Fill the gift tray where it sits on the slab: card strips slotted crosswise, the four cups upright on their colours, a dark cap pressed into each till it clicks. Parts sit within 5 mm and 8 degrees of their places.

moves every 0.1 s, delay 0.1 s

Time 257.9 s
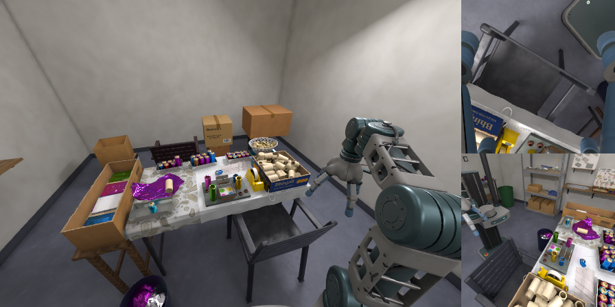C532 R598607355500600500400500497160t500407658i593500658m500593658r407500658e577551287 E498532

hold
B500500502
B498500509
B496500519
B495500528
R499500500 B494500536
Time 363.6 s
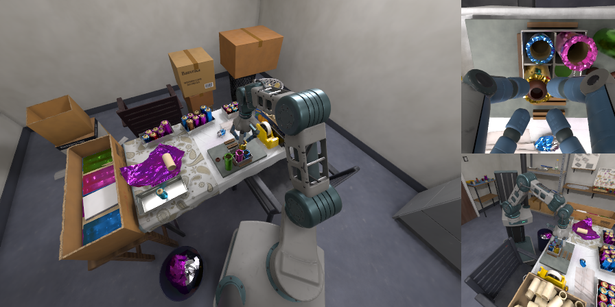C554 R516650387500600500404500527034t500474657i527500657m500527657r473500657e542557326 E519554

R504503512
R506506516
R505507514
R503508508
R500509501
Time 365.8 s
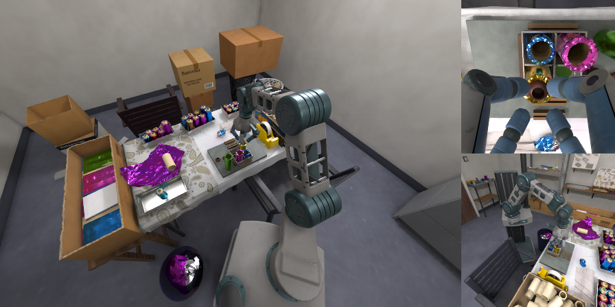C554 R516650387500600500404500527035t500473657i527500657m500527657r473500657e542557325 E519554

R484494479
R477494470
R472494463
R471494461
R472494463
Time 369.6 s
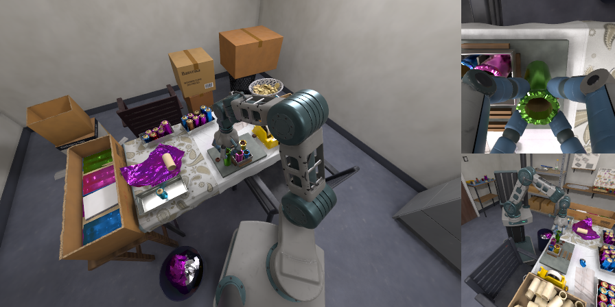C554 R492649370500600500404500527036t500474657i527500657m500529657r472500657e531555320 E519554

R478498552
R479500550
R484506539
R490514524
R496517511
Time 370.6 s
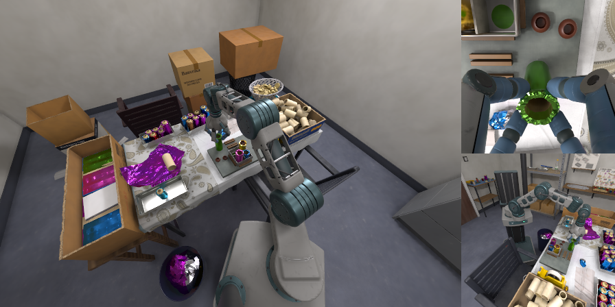C554 R482655395500600500404500527036t500474657i527500657m500529657r472500657e518571336 E519554

hold
Rt500507497i489500495m500488495r511500495
Rt500500501i500500499m500499500r500500501
Rt500498500i502500500m500502500r498500500
Rt500496500i504500500m500504500r496500500
Rt500493499i507500500m500507500r494500499
Rt500492500r494500500
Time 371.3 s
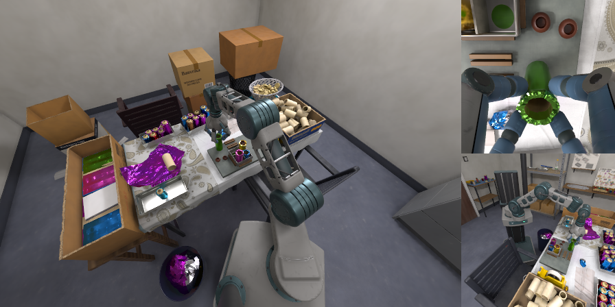C554 R482655395500600500404500527045t500469657i531500657m500533657r468500657e518571336 E519554

Rt500495500m500502500r497500500
hold
R501497500m500499500
R501492500
R500488500
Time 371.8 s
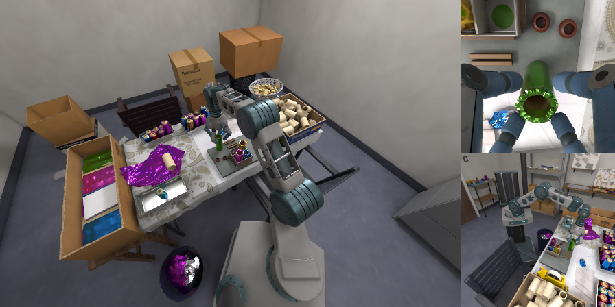C554 R482654395500600500404500527052t500464657i536500657m500535657r465500657e518570335 E519554

R500487500
R500489500
hold
hold
hold
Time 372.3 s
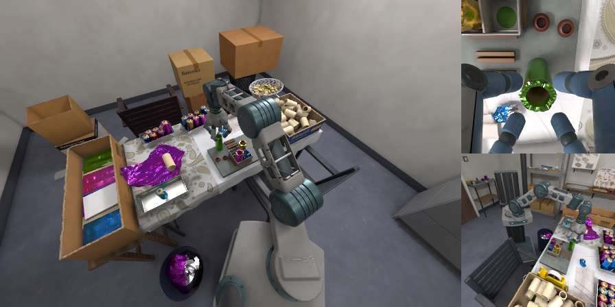C554 R482650395500600500404500527052t500464657i536500657m500535657r465500657e519569335 E519554

hold
R500493499t500505500i495500500m500494500r505500500
R499486496500501500500t500501500i498500500m500498500r501500500
R499485487500503500500t500505498i491500497m500491497r509500497
R499490475500505500500t500504500i496500500m500495500r504500500
R499501465500508500500t500503501
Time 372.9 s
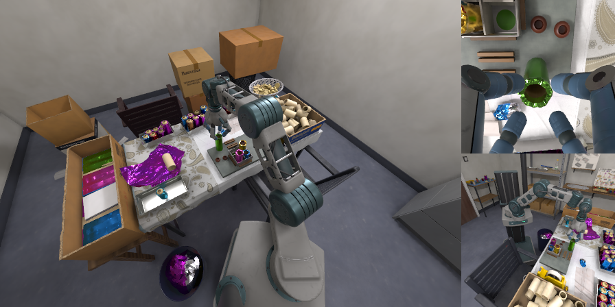C554 R482645391500600500405500530043t500468656i530500656m500530656r470500656e520564330 E519554

R498511461500509500500t500502502i499500502r501500502
R498522465499508500500t500504501i497500501m500498501r503500501
R499529473499506500500t500503499i497500499m500497499r503500499
R500534483499504500500t500509496i488500495m500487495r512500495
R500534491t500504498i495500498m500495498r505500498
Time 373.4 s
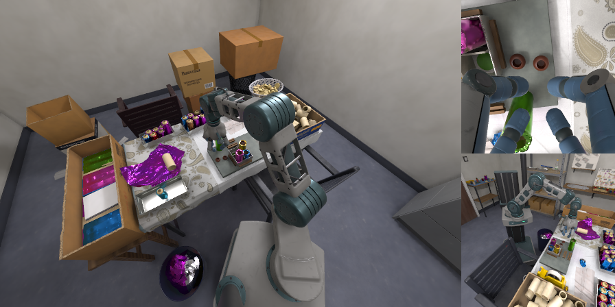C554 R481655375500600500409500542033t500473657i526500657m500525657r474500657e521560324 E519554

R500529496t500507497i490500496m500490496r510500496
R500521499t500509497i486500494m500487494r514500494
R500511500t500509497i487500494m500488494r513500494
Rt500493504i510500505m500511505r490500505
hold
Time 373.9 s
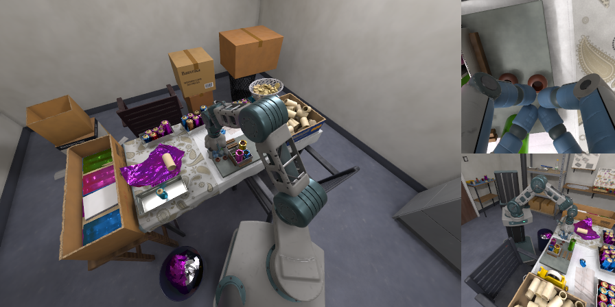C554 R481666373500600500410500543007t500485653i511500651m500511651r489500651e519563326 E519554

hold
R500508499
R501517499t500499500
R501522500
R500522500
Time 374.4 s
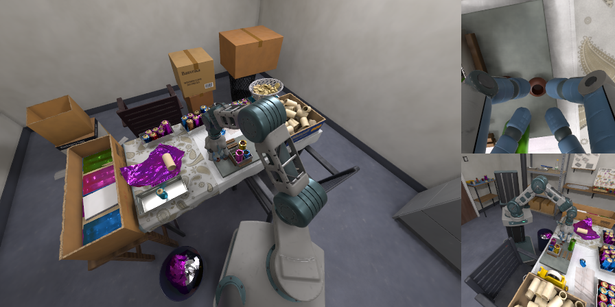C554 R481671373500600500410500543031t500475658i525500658m500525657r475500657e518565328 E519554

R500518498500499500500
R501512496500497500500
R503505491501491500500
R506502484500486500500
R510500477500488500500
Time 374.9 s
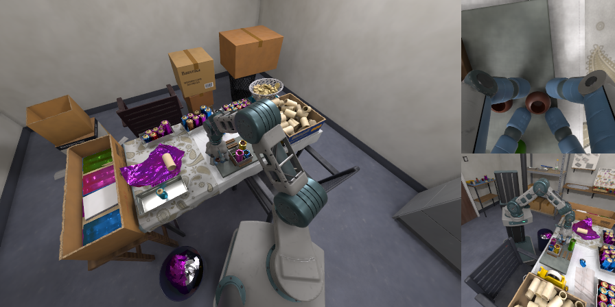C554 R481677370500600500406500535032t500475658i525500658m500525658r475500658e518566327 E519554

R515500472500494500500
R517500470
R517500470
R514500475
R512500480
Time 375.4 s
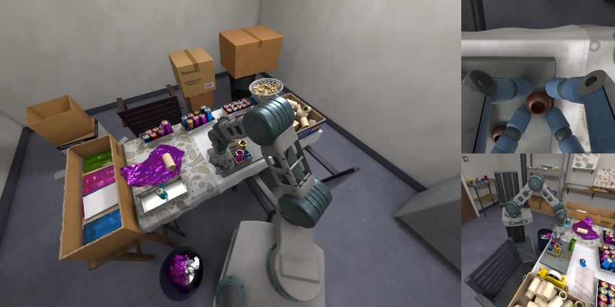C554 R489677356500600501404500527032t500475657i525500657m500526658r475500658e524559320 E519554

R508500486500500500500
R506501490501500501500
R503502494506500504500
R503504496509500505500e510496488
R502503497507500504500
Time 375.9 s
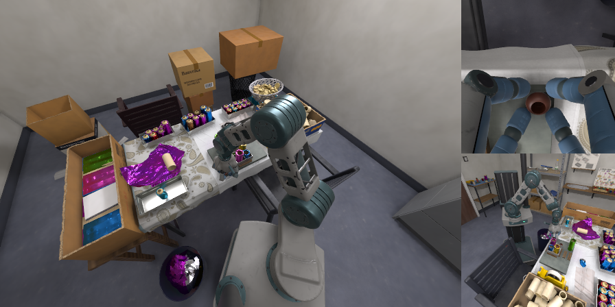C554 R492678350496600507404495527032t500475657i525500658m500526658r474500658e527556315 E519554

R501503499
R500502500500500500500
hold
hold
Rt500505500i495500500m500495500r505500500
hold
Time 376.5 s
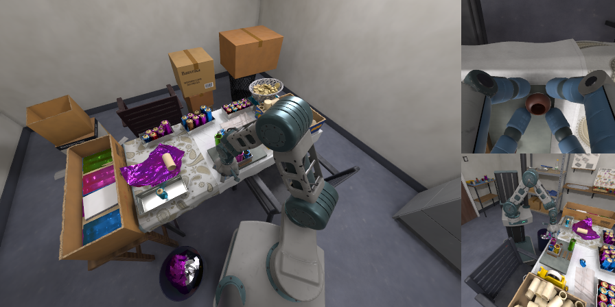C554 R492678350494599511404491527032t500475657i525500658m500526658r474500657e528556314 E519554

Rt500505500i495500500m500494500r505500500
Rt500505500i495500500m500493499r506500499
Rt500502499i497500499m500495498r504500498
Rt500504497i492500496m500491495r508500496
Rt500507496i488500494m500486493r513500494
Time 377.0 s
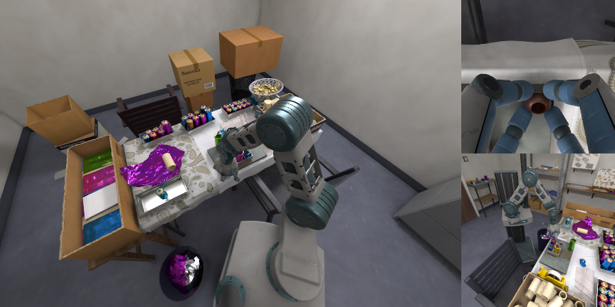C554 R492678350493599511404491527026t500479658i521500658m500524659r476500658e528555314 E519554

Rt500508496i487500494m500485493r514500494
Ri488500494r513500494
hold
R501498499
R501490499
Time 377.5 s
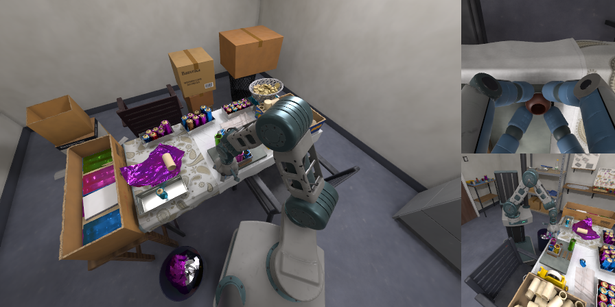C554 R492678350494599511404491526024t500480657i520500657m500523657r477500657e528555314 E519554

R500478500
R499469500
R501464502
R504462505
R514466513498500499500
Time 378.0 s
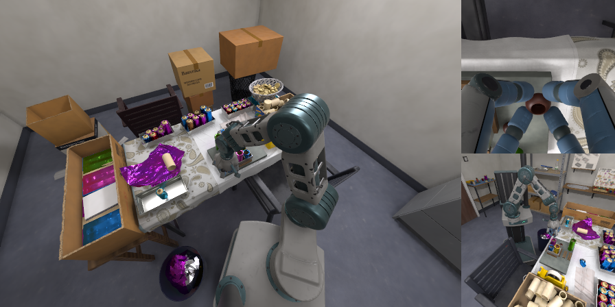C554 R493664351494599511404491526024t500480657i520500657m500523657r477500657e537549307 E519554

R525474524497500498500
R533480532496500498500
R537484535495500497500
R538486535495500497500
R537487535496500497500
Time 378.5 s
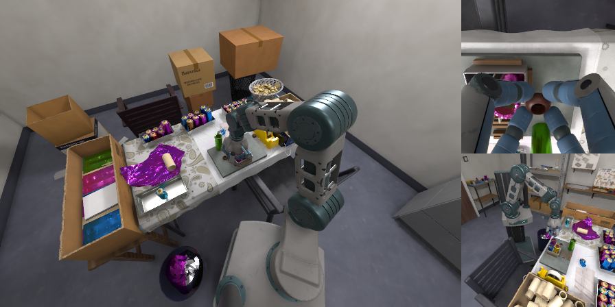C554 R508652364497600505404496527024t500480657i520500657m500523657r477500657e545549311 E519554

R533492530497501498500
R525501522498501499500
R515512514499500499500
R506519506
R501523501
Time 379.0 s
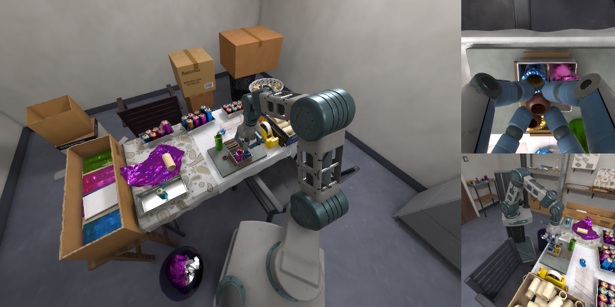C554 R521652376500600500404500527024t500480657i520500657m500523657r477500657e547553319 E519554

R500523500
R500520500
R500515500
R500509499
hold
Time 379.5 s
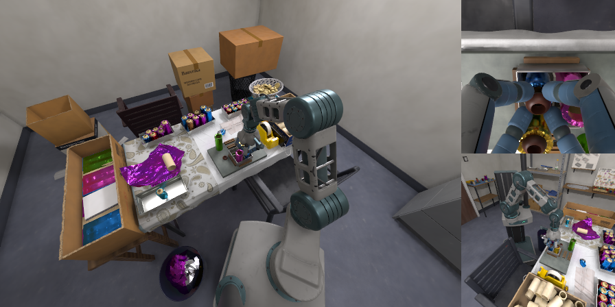C554 R521662376500600500404500527024t500480657i520500657m500523657r477500657e546556322 E519554

hold
R500500500
Rm499487495
Rt500505498i491500496m500490496r510500496
Rt500502500i497500499m500497499r503500499
Rt500499500i501500500m500501500r499500500
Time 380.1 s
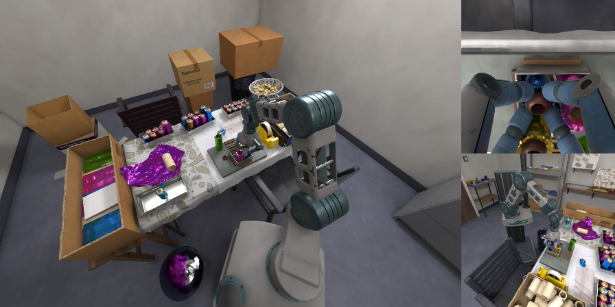C554 R521663376500600500404500527024t500480657i520500657m500523658r477500657e546556322 E519554

Rt500497500i503500500m500503500r497500500
Rt500496500i504500500m500504500r496500500
Rt500497500
Rt500497500i503500500m500501500r499500500
Ri502500500
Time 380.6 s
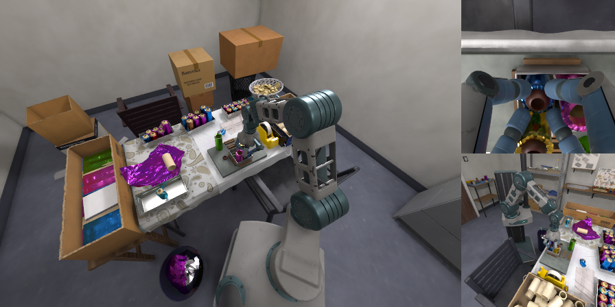C554 R521663376500600500404500527033t500475657i525500658m500527658r473500658e546556322 E519554

R500499500
R500495500i501500500
R500491500
R499488501
R499488501
R500493501
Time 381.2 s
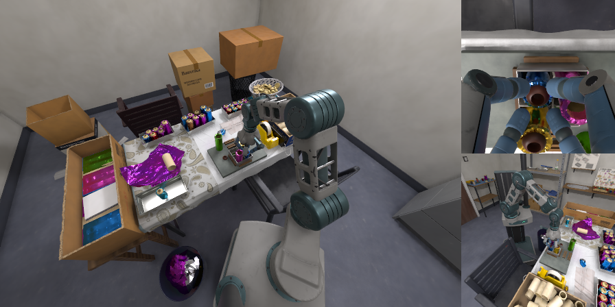C554 R521659376500600500404500527034t500474657i526500658m500527658r473500658e546554321 E519554

hold
hold
hold
R506501498
R512503497
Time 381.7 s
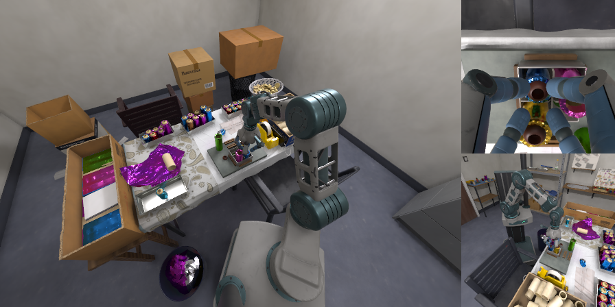C554 R521658376500600500404500527034t500474657i526500658m500527658r473500658e547554320 E519554

R516505496
R514507496
R508508498
R501509499
R498511500t500499500
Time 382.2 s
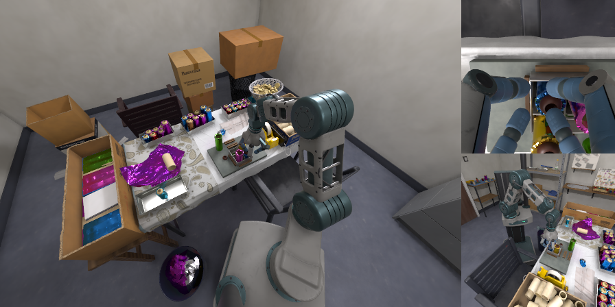C554 R526660375499600501404499527032t500474657i526500658m500525657r473500658e550554320 E519554

R498513500
hold
R502510499m500506504
R504504498m500507505
R504498498m500509505
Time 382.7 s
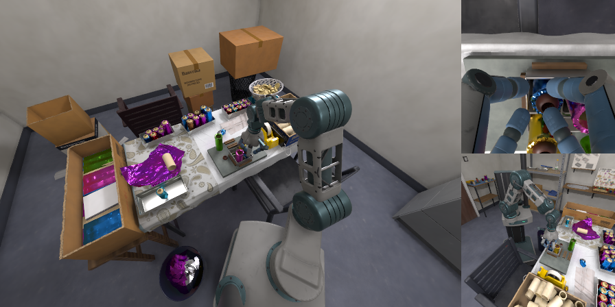C554 R526661375498600501404498527030t500473657i526500658m500522655r473500658e550554321 E519554

R499494500m500509505
R492492502
R486493504
R485495504m500498499
R490498503m500496498
